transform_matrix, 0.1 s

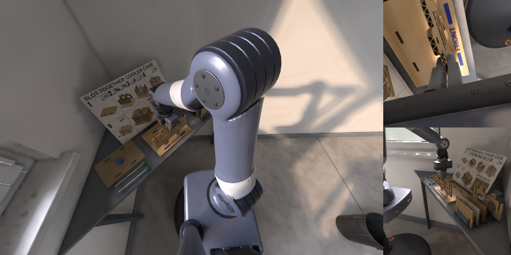R 373 240 926, -1 -1 -100, -73 -69 1, 6. Base. Camera 10 151 1486, 54 -3 -84, -5 -100 0
matrix: 0.686 -0.728 -0.007 0.373 -0.728 -0.686 -0.005 0.240 -0.001 0.009 -1.000 0.926; gripper: 0.006
base: 0.000 0.000 0.000

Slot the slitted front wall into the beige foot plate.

matrix: 0.686 -0.728 -0.007 0.372 -0.728 -0.686 -0.005 0.239 -0.001 0.009 -1.000 0.922; gripper: 0.000
